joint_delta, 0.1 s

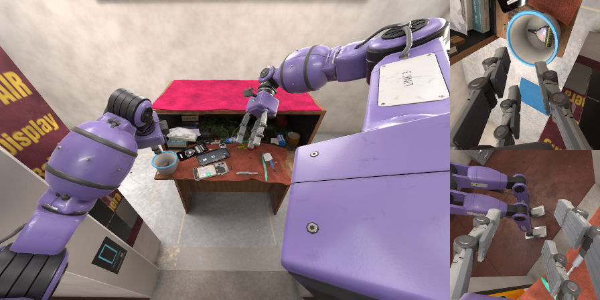R joints 85 108 -81 84 154 -96 105, 414 -423 984, -30 73 -61, 77 -19 -61, 60. L joints 91 14 -38 87 31 -98 -49, 665 -180 945, 46 -20 -87, -80 34 -50, 27. Torso joints 389. Camera 175 -58 1320, 53 -52 -67, -70 -71 0

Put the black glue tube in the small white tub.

done
